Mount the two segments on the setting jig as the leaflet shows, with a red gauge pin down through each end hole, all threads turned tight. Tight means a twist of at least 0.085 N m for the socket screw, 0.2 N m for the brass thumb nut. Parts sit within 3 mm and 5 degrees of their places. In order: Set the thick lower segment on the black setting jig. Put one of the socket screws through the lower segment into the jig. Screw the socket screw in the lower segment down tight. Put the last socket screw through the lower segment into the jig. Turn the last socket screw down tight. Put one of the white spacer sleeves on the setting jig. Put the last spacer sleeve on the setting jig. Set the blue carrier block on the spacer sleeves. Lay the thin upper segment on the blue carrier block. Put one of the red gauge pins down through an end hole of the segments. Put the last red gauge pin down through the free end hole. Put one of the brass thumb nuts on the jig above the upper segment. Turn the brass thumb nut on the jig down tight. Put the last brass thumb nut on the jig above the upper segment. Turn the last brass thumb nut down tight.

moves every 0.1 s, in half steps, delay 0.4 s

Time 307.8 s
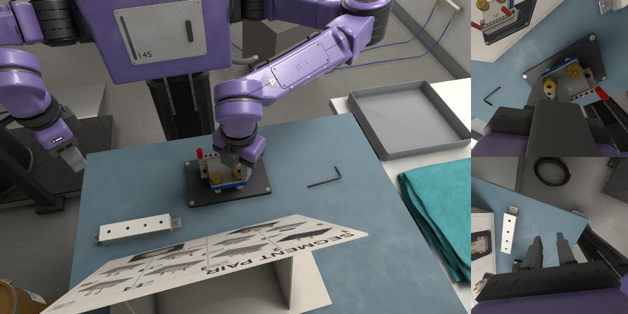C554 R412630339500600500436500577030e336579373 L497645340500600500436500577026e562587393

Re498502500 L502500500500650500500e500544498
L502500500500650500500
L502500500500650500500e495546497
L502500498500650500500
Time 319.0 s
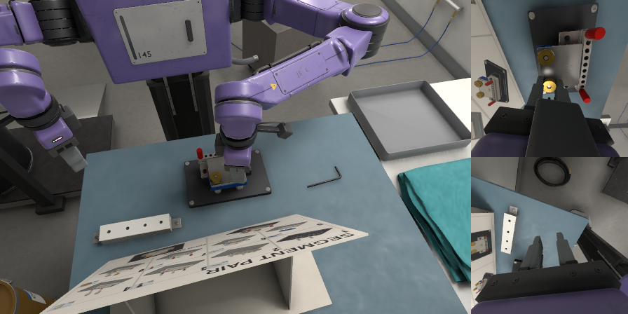C554 R412630339500600500436500577030e336579373 L497646340500600501542500591026e562594393

L502498498498650500500e494550499
L500498498498648502500
L500498498500648502500e492546499
L500498498500650500500
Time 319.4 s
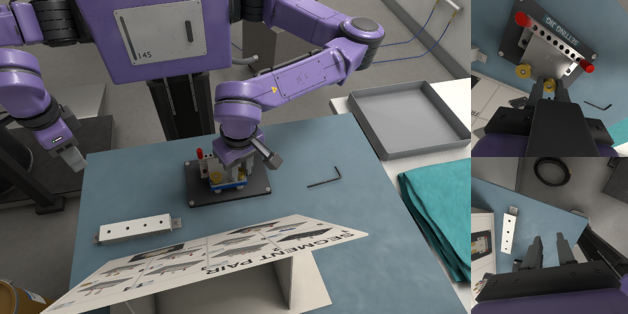C554 R412630339500600500436500577030e336579373 L497646340500600500594500535026e562601392

L500498498500650500500e488546498
L500498498498650502500
L500498498498650502500e482550499
L500498498498642502500
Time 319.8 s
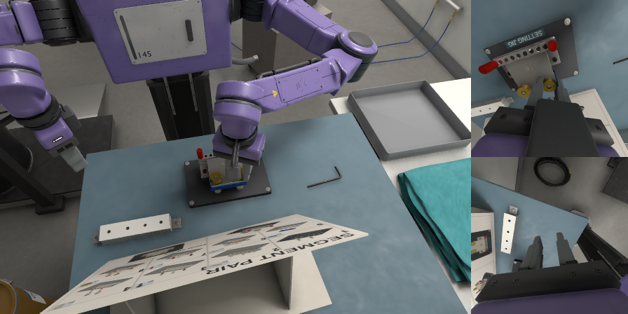C554 R412630339500600500436500577030e336579373 L497646340500600501580500440026e560609392

L500498500500600500500
L500498500500544500510
L500498500500468500508e502494500
L500498500500406500500
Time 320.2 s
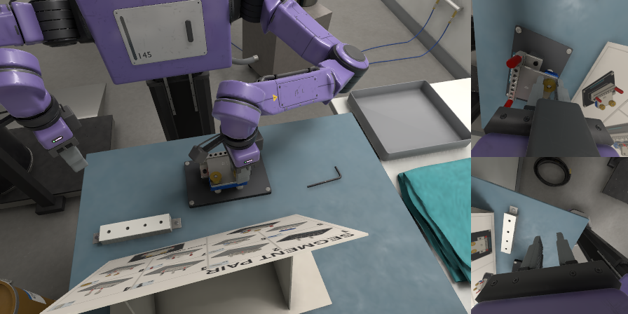C554 R412630339500600500436500577030e336579373 L497646340500600500506500400026e558617392

L500500500500368500500e514462500
L500500500500354500500
L498500500500350500500e514458502
L498500500500350500500
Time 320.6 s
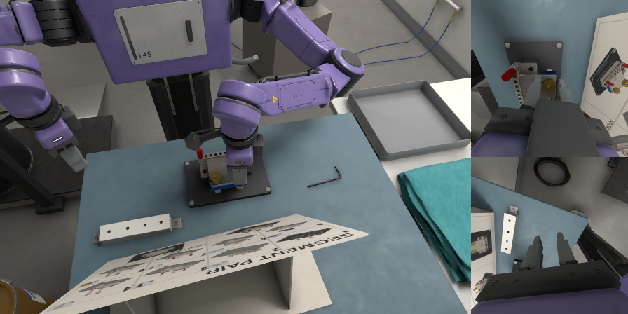C554 R412630339500600500436500577030e336579373 L498646340500600500516500401034e558617392

L500500500500350500500e510454500
L500500500500350500500e511456502
L500500500500350500500
L500498502500350500500e507458503
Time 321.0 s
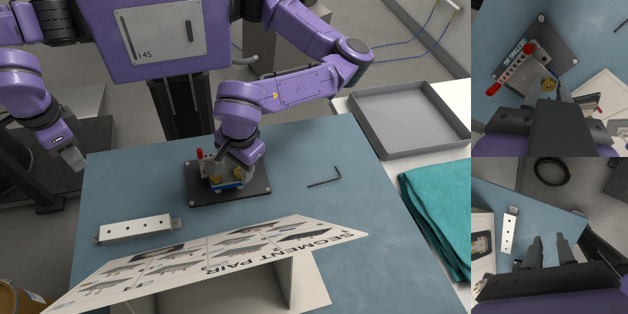C554 R412630339500600500436500577030e336579373 L497646339500600500592500460034e560609392

L500500502500352500500
L500500500500352500500e500460500
L500500500500350500500
L500500500500350500500e498460500
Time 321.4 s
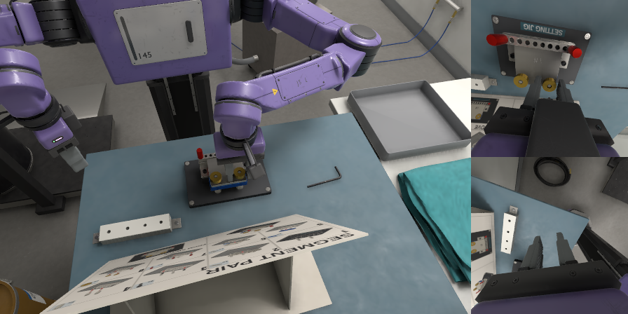C554 R412630339500600500436500577030e336579373 L497646340500600500588500547034e562601392

L500498500500350500500
L500500500500350500500e496464501
L500498500500350500500
L500500500500350500500e496464503
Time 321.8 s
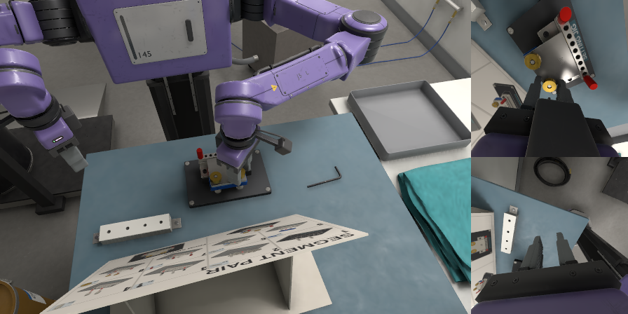C554 R412630339500600500436500577030e336579373 L497646340500600500519500598034e562594393

L500498500500352500500
L500500500500352500500e492460503
L500500500500350500500
L500500500500350502500e491460506
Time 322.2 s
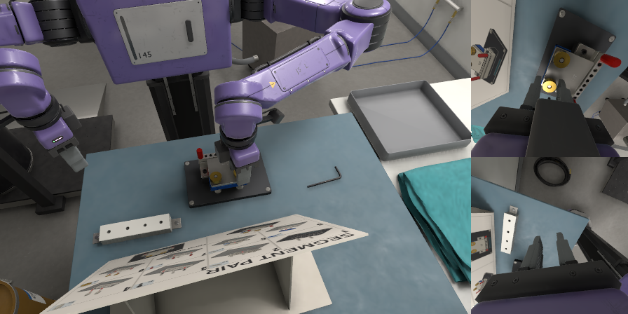C554 R412630339500600500436500577030e336579373 L497646339500600500444500583034e562586393

L500498500500350502500
L502500500500360500500e488462504
L502500500500400500500
L500500502500448500500
